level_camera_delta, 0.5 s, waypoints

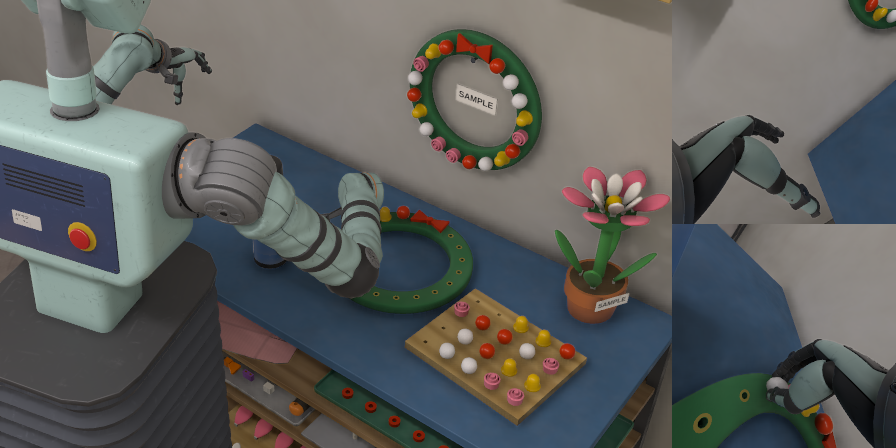R 34 1290 1604, 8 99 13, -16 -12 98, 12, tips 13 25 104, 20 49 104, 7 50 104. L -294 1050 1757, 14 97 22, -53 26 -81, 81, tips 13 10 103, 18 -89 104, 3 -90 105. Base. Camera 2021, 0 63 78, 100 0 0

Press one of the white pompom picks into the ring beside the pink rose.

R500493500500500500506t500497499i500504500m499504500 L500500501 B500500500
